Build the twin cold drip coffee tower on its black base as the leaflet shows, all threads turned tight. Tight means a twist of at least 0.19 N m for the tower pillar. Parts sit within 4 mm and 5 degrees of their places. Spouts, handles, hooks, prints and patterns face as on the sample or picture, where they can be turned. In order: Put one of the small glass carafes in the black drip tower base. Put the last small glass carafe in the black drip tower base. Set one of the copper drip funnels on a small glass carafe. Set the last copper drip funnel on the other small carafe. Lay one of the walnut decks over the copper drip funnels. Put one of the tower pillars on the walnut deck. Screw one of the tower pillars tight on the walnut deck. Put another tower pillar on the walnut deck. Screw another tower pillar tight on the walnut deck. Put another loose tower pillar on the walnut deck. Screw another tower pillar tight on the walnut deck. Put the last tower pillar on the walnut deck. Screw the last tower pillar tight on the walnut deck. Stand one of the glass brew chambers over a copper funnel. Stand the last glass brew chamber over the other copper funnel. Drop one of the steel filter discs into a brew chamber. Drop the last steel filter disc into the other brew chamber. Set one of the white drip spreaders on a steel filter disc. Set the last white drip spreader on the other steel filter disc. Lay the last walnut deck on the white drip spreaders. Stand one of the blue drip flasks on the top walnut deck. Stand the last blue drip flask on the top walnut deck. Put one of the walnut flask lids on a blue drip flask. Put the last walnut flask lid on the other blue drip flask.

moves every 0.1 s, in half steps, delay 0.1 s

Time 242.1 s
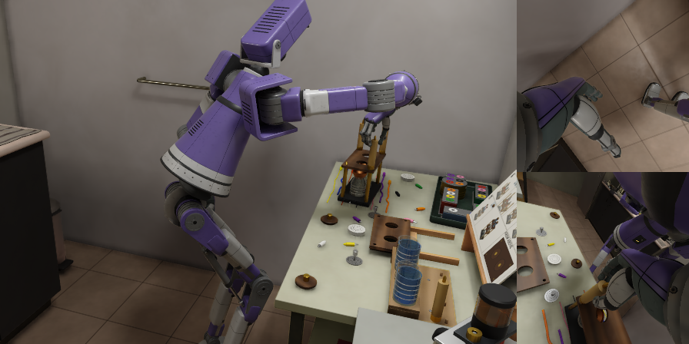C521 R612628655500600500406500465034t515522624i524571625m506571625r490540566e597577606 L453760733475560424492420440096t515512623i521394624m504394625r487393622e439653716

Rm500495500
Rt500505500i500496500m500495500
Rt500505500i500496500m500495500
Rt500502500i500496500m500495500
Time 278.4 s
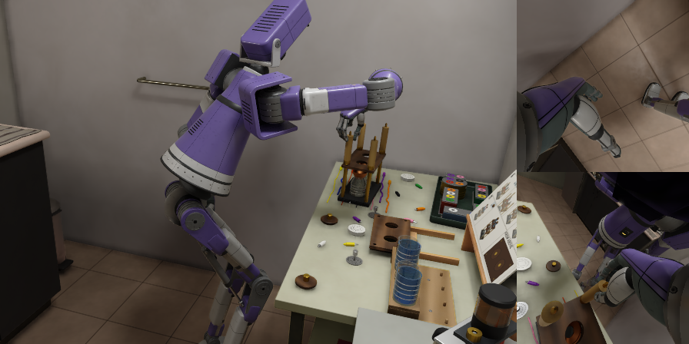C521 R592628664500600499401500485018t515531624i524564625m506563625r490540560e596575603 L453760733475559424492420440096t515512623i521394624m504394625r487393622e440652716

R501500502502606499500t502515495i499492498m500491497r500501498
R501500502500604500500t501512497i499494499m500493498r500501498e472494410
R501500502500606500500e466490414
R500500500502608499500i498494498r500501499
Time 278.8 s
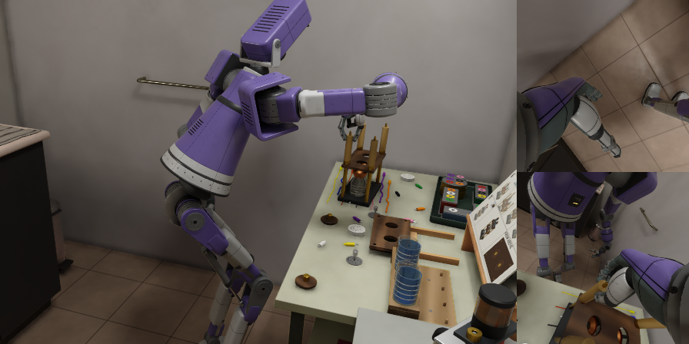C521 R592628664500600499418501557018t516531624i524564625m506563625r490542557e592575584 L453760733475560424492420440096t515512623i521394624m504394625r487393622e439652716

R502500501502604499500t501514496r500501499e460480428
R502500501502596501500t501516495i498493498m500493497
R501500502502592501500t501518494i499492497m500492496e468464465
R501500502502586501500e476468480
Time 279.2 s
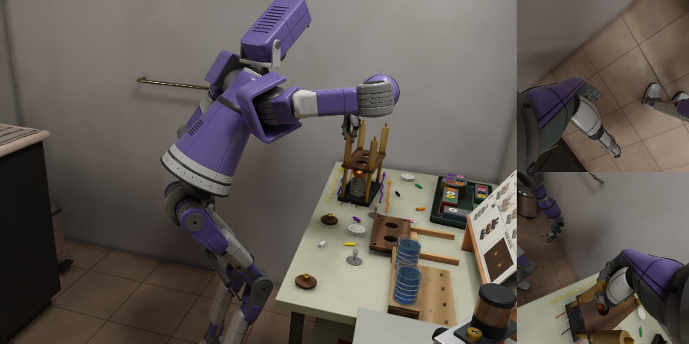C521 R592628664500600499478501598018t516530625i524564625m506562625r490543556e584571570 L453760733475560424492420440096t515512623i521394624m504394625r487393622e439652716

R501500502500580500500m500492497e491494490
R501500502500582500500e506522500
R501500504500588500500e522532519
R503500503500596500500
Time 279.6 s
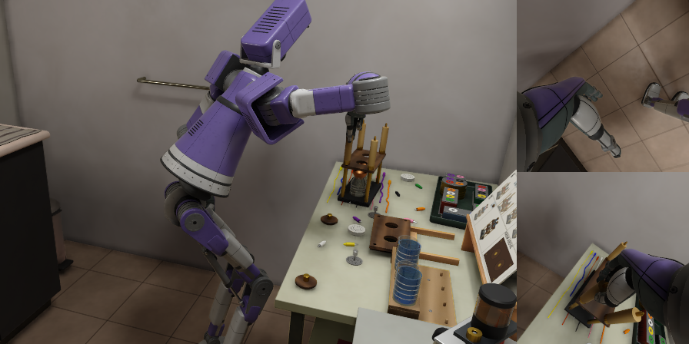C521 R591628664500600499536501593017t514530624i524563625m507562625r490543555e582569567 L453760733475560424492420440096t515512623i521394624m504394625r487393622e439653716

R503500503500602500500
R503500503500608500500
R503500503499610498500t504518495i498494499m499492497
R503500503499608498500e527460623
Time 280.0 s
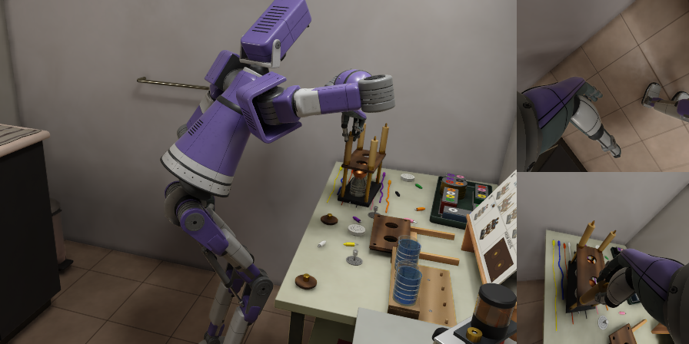C521 R591628664499600500588501548017t513530624i524562624m507562625r490543555e588568579 L453760733475560424492420440096t515512623i521394624m504394625r487393622e439652716

R503500503498608499500t506518495
R502500501498608501500e505464612
R502500501498610501500e490452608
R502500501498600499500e483452590
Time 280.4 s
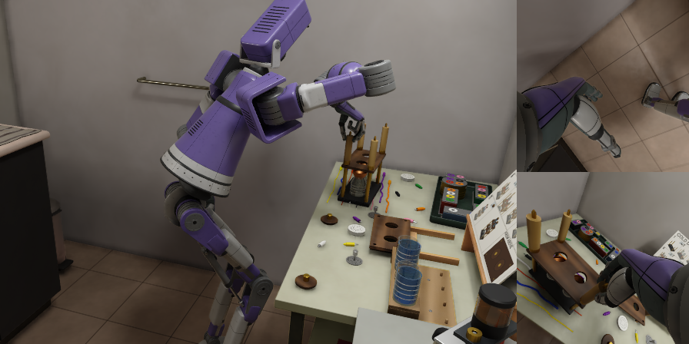C521 R592628664500600501597501474018t513530625i523562625m506562625r490543555e592561602 L453760733475560424492420440096t515512623i521394624m504394625r487393622e439652716

R501500504496582499500e482462571
R503500503498556501500t506519494e484474548
R502500501498528501500
hold
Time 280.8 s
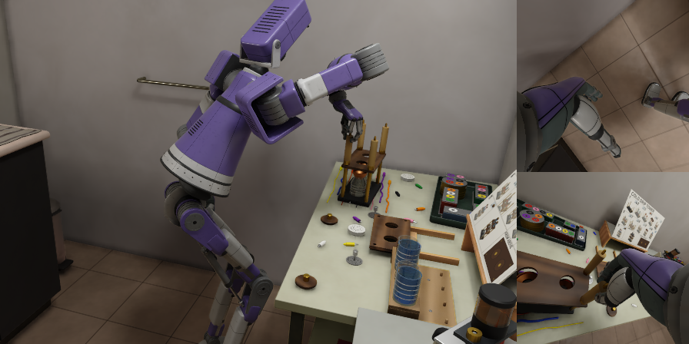C521 R592628664501600500567500426018t513530625i523562625m506562625r490543555e589553616 L453760733475560424492420440096t515512623i521394624m504394625r487393622e439652716

hold
R502500501501498502500t505516495i500495498m500494497
R502500501501490502500t502507498i500498499m500497499
R502500501498474501500t500499500i500501500m500501500
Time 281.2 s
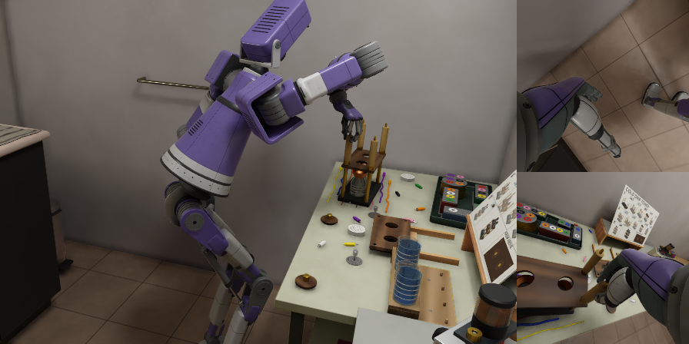C521 R592628664501600500564500423018t514530624i523562625m506562625r490543555e588552616 L453760733475560424492420440096t515512623i521394624m504394625r487393622e439652716

R503500503498454501500t500499500
R501500502498428501500t500499500i500502500m500502500e500496454
R500500500501406502500t500499500i500503500m500502500
R499500498500396500500t500496500i500505500m500505500r500500501
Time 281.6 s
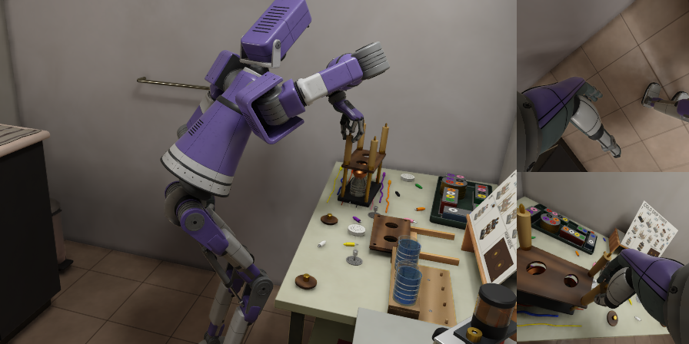C521 R592628664500600500585500448022t514527625i523564625m506564626r490543555e589552611 L453760733475559424492420440096t515512623i521394624m504394625r487393622e439652716

R499500498500394500500t501495500i500506501m500506500r500498505e503538389
R500500500500396500500r500497506
R500500500500394500500t501499500i500502500r500498507
R499500498500394500500r500500505e474546387
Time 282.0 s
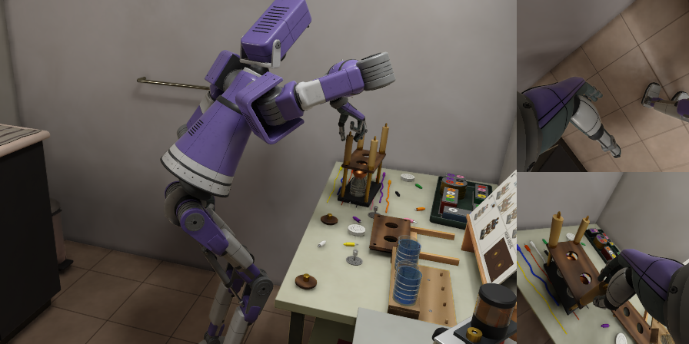C521 R592628664500600500598500519033t514522625i523570626m506570626r490541560e589558590 L453760733475559424492420440096t515512623i521394624m504394625r487393622e439652716

R499502498500394500500r500500504
R502500499501402502500
R504500499501410502500
R502500501502414501500
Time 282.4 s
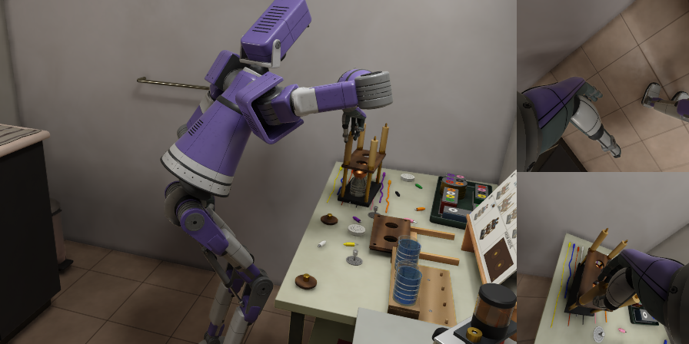C521 R591628664500600499559501581033t515523625i523570625m506571626r490540565e583567570 L453760733475560424492420440096t515512623i521394624m504394625r487393622e439652716

R502500501502416499500
R502500499500416500500e514540505
R502500499500410500500
R502502499500406500500
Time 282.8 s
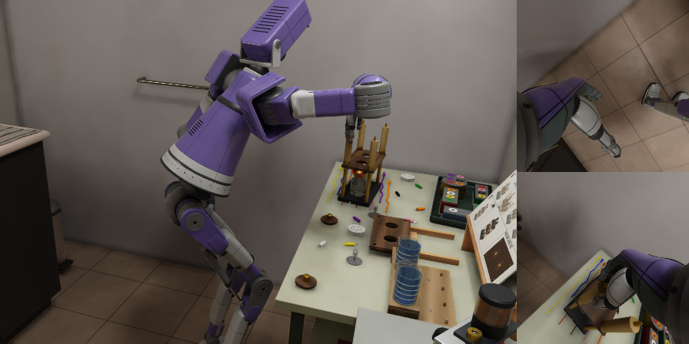C521 R592628664500600500502500600033t515523625i523570625m506571626r490540566e583573567 L453760733475560424492420440096t515512623i521394624m504394625r487393622e439652716

R500502500500402500500
R498500501500396500500e540512570
R499500502500392500500
R501500502500392500500e535504592
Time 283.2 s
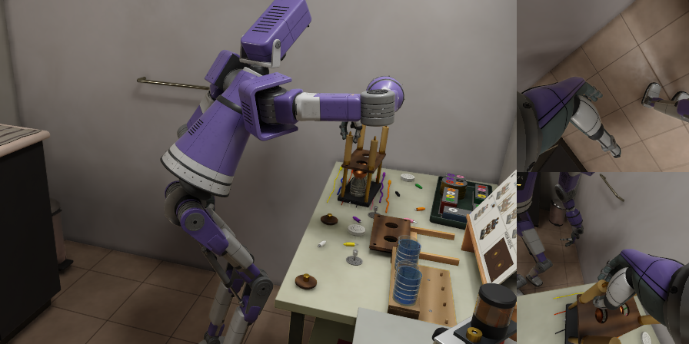C521 R592628664500600500438500579033t515523625i523570625m506571626r490540566e590579577 L453760733475560424492420440096t515512623i521394624m504394625r487393622e439652716

R500502500500392500500
R500500500499392498500e524502595
R500500500498394499500
R500500500498398499500e509490587
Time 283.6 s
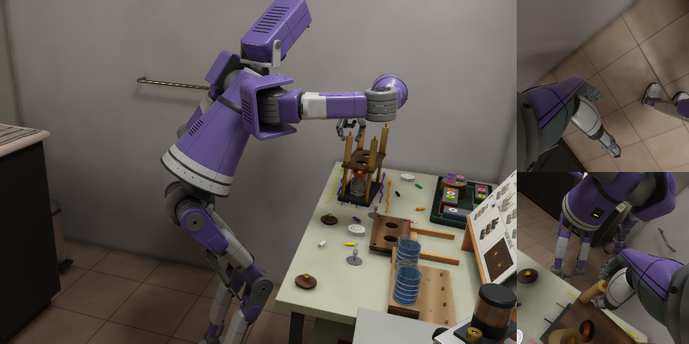C521 R592628664499600501401499514033t515523625i523570625m506571626r490540566e596580595 L453760733475560424492420440096t515512623i521394624m504394625r487393622e439653716

R500500500499412498500
R500500500499434496500e498474546
R500502500499464498500
hold
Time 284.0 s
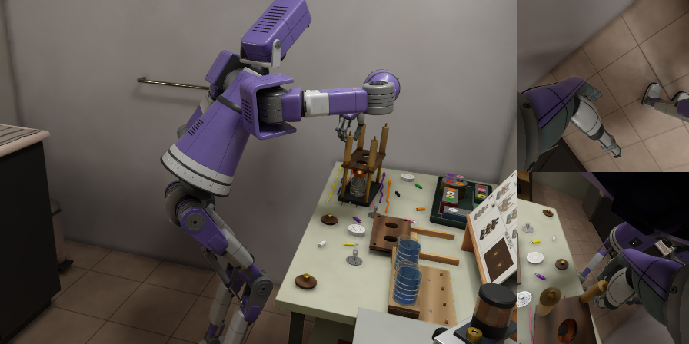C521 R592628664499600501410499457033t515523625i523570625m506571626r490540566e597578609 L453760733475560424492420440096t515512623i521394624m504394625r487393622e439652716

hold
hold
Rt500506500i500495500m500495500
hold
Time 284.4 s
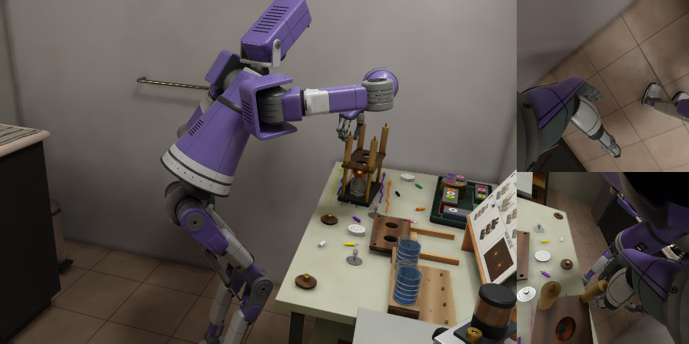C521 R592628664500600500414500448033t515523625i523570625m506571626r490540566e597577610 L453760733475560424492420440096t515512623i521394624m504394625r487393622e439652716

Rt500506500i500495500m500494500
Rt500506500i500495500m500494500
Rt500505500i501500500m500494500
Rt500502499i500499499m500498499
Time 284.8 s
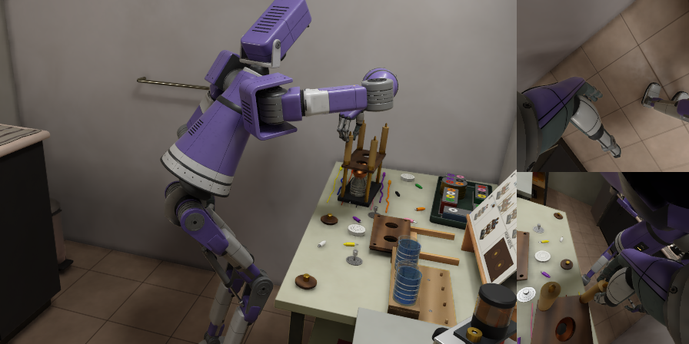C521 R592628664500600500414500448020t515530625i524565626m506564626r490540566e597577610 L453760733475560424492420440096t515512623i521394624m504394625r487393622e439652716

Rt501507498i499496499m500496498
Rt501513496i499493498m500494497r500500497
R500500500500508500500
R500500500500528500500i499493498m500493497r500500497e500496484
R502500499500556500500t502512496r500500497
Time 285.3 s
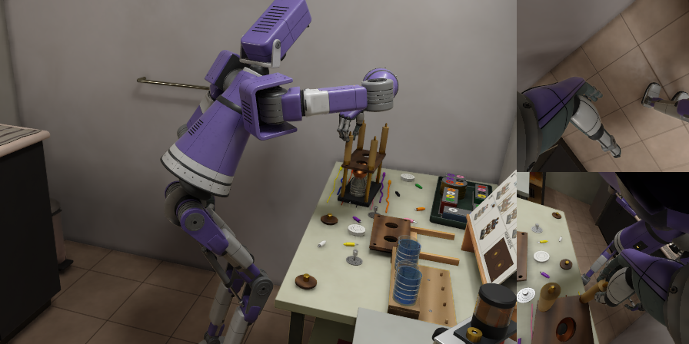C521 R592628664500600500412500452018t514531624i524564625m506564626r490540563e597577610 L453760733475560424492420440096t515512623i521394624m504394625r487393622e439652716

R502500499500584500500t502513496e496496441
R500500500500600500500i499493498m500493497r500500497
R500500500500606500500t502515496i499492498m500492497r500501497
R500500500500606500500t502516495i499491498m499491497e481500408
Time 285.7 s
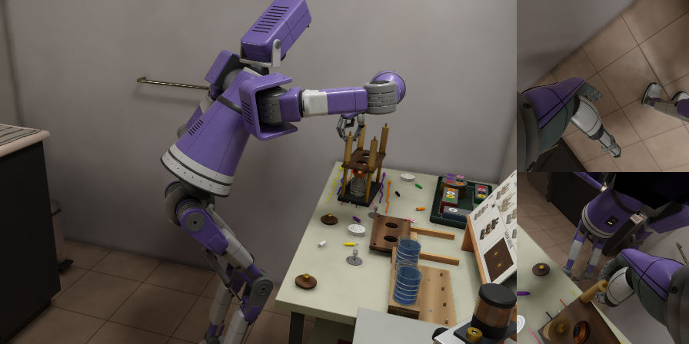C521 R592628664500600499401500511018t515531624i524564625m506563625r490540560e596576599 L453760733475560424492420440096t515512623i521394624m504394625r487393622e439652716

R500500500502604499500t502517495r500501498
R500500500502604499500r500501498e466488412
R500500500501606502500m500493497
R501500502501604502500e460476428
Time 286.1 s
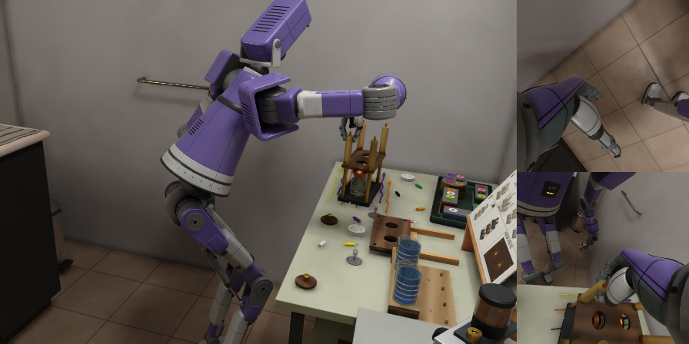C521 R592628664500600499435501576017t515531624i525564625m505562625r490542557e591576580 L453760733475559424492420440096t515512623i521394624m504394625r487393622e440652716

R501500502502598499500r500501499
R501500502502596499500
R501500502502586499500
R501500502501584502500e489488489
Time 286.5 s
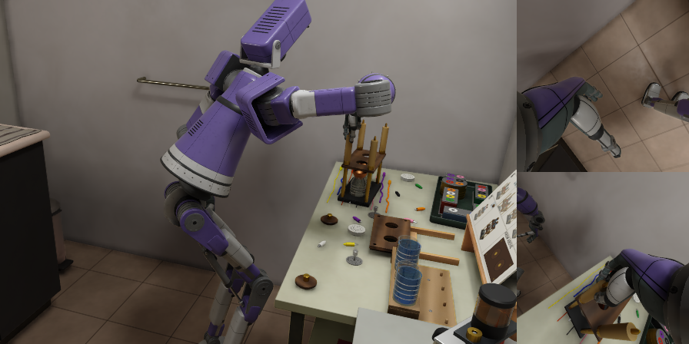C521 R592628664500600500499500600017t515531624i525563625m506562625r490543556e583571568 L453760733475560424492420440096t515512623i521394624m504394625r487393622e439653716

R501500504500584500500e504510501
R501500504500590500500e517518516
R501500504500594500500
R501500504500602500500
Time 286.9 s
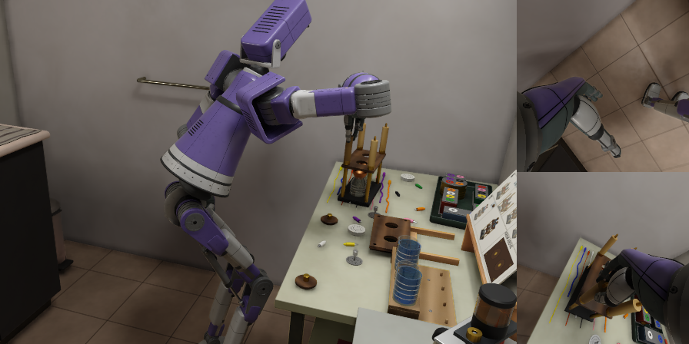C521 R592628664499600500556500583017t514530625i524563625m506562625r490543555e583571568 L453760733475560424492420440096t515512623i521394624m504394625r487393622e439652716

R503500503500606500500
R503500503499608498500t504518494e536460610
R503500503498610499500e529456625
R503500503498608499500e517458626
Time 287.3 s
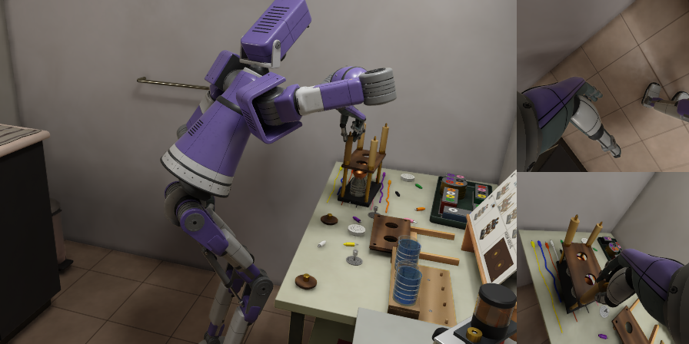C521 R591628664499600501597500524017t513530624i524562625m506562625r490543555e590566584 L453760733475560424492420440096t515512623i521394624m504394625r487393622e439652716

R503500503498610499500
R503500503498608499500e498468608
R503500503498600501500t506519494i498493498m500494498e487466590
R503500503498584501500e481462569
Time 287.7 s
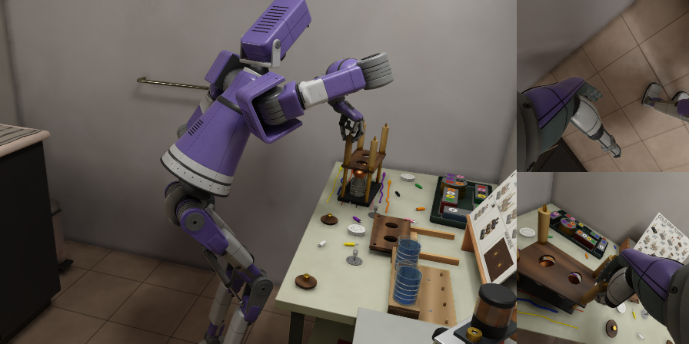C521 R591628664500600501587500451017t513530624i524562625m506562625r490543555e592559606 L453760733475560424492420440096t515512623i521394624m504394625r487393622e439652716

R503500503498562501500
R503500503498530501500
R504500501498510501500
hold
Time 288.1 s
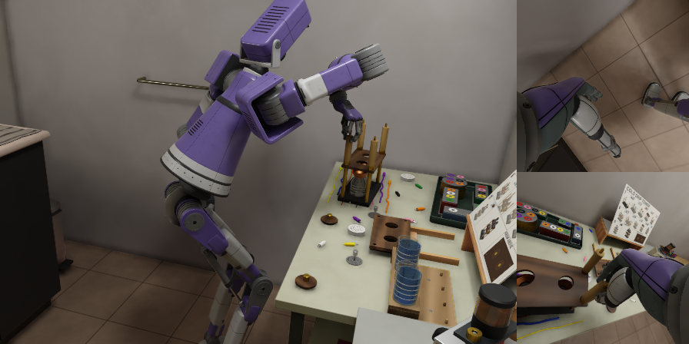C521 R591628664500600501564500423017t513530624i524562625m506562625r490543555e589554616 L453760733475560424492420440096t515512623i521394624m504394625r487393622e439652716

hold
R503500503498496501500t504512497i499495498m500496498
R503500503498490501500t501503500i500499500m500499500
R504500501498474501500t500499500i500501500m500501500
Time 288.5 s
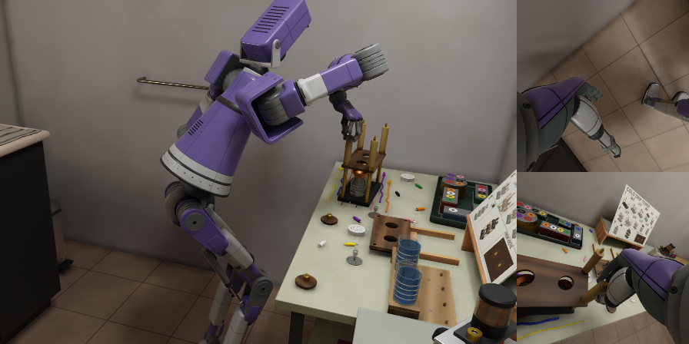C521 R591628664501600500566500425018t513530624i524563625m505562625r490543555e589554616 L453760733475560424492420440096t515512623i521394624m504394625r487393622e439652716

R502500501501454502500t500499500i500501500m500501500e497492474
R502500501499428502500t500499500i500503500m500502500
R500500500498406501500t501498500i500503500m500502500
R499500498500398500500t501495499i500506500m500507499r500499503e498510409
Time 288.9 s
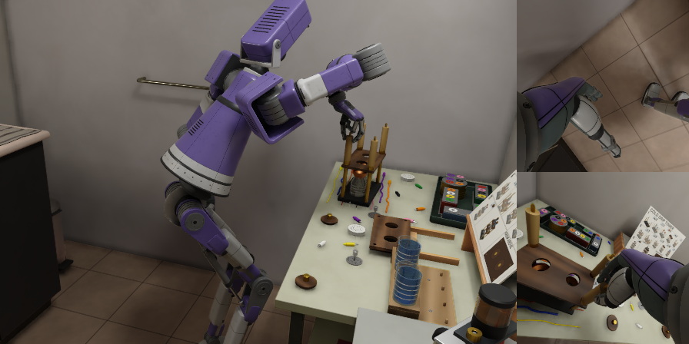C521 R592628664500600500590500456023t513527625i524565625m505564626r490543555e589553610 L453760733475559424492420440096t515512623i521394624m504394625r487393622e439652716

R499500498500396500500t501495499i500505500r500499505
R500500500500394500500t501497500m501504500r500499505e496546379
R500500500500394500500r500499506
R501500498500394500500t501501500r500499505
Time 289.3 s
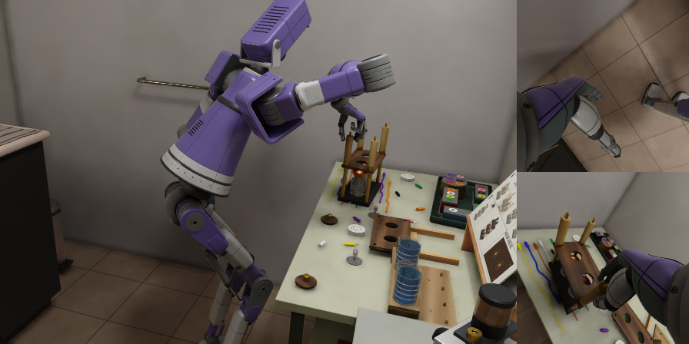C521 R592628664500600500596500528034t514522624i524570625m506571625r490542561e589558590 L453760733475559424492420440096t515512623i521394624m504394625r487393622e439652716

R499500498500394500500r500499504
R500500500502402501500t500501500e471538423
R502500499502410501500
R504500501501412502500r500500501
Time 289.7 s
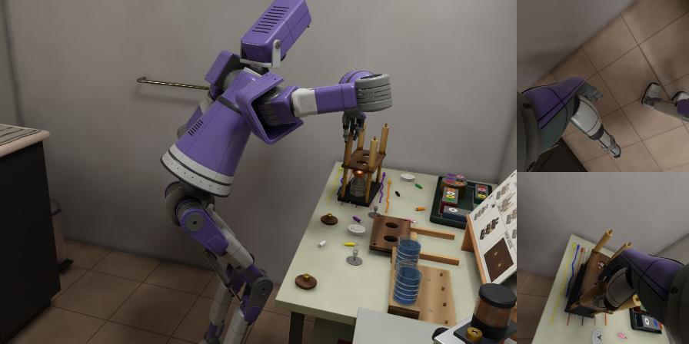C521 R591628664500600500553500585033t515523624i524570625m506571625r490540565e584567570 L453760733475560424492420440096t515512623i521394624m504394625r487393622e439652716

R504500501501414502500
R502500501501414502500e516546504
R500500500500408500500
R502502499500402500500
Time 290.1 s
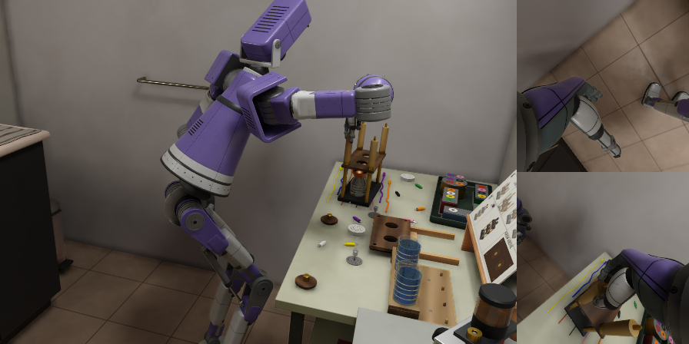C521 R592628664499600500495500600032t515523624i524570625m506571625r490540566e583574567 L453760733475560424492420440096t515512623i521394624m504394625r487393622e439652716

R500502500500396500500
R498500501500396500500
R498500501502392499500e536510581
R501500502500394500500
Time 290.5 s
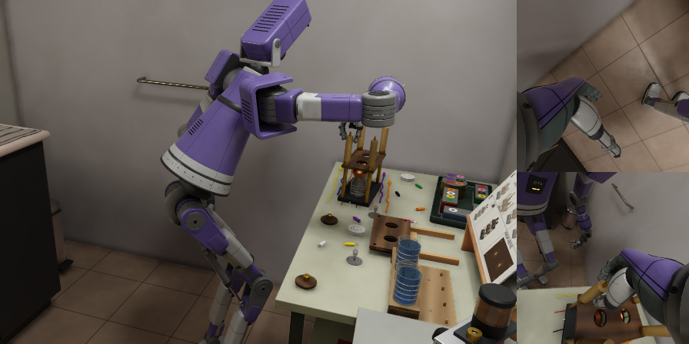C521 R592628664500600500429500571032t515523624i524570625m506571625r490540566e590580578 L453760733475560424492420440096t515512623i521394624m504394625r487393622e440652716

R501500502500394500500
R501502502500394500500e522492596
R500502500499392498500
R500500500499398496500e508486585
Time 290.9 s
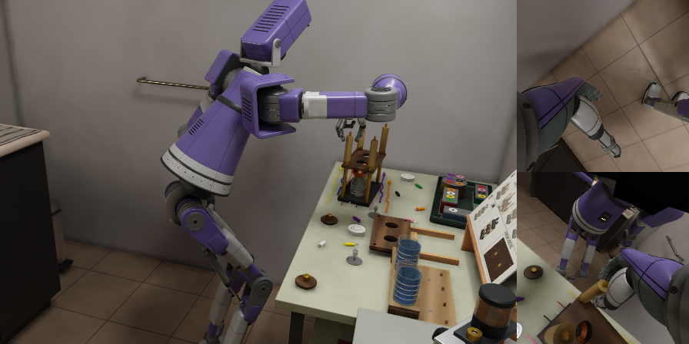C521 R592628664499600501400499503032t515523624i524570625m506571625r490540566e596581596 L453760733475560424492420440096t515512623i521394624m504394625r487393622e440652716

R500498500497414497500
R500500500498438499500e498472548
R500500500499464498500
hold
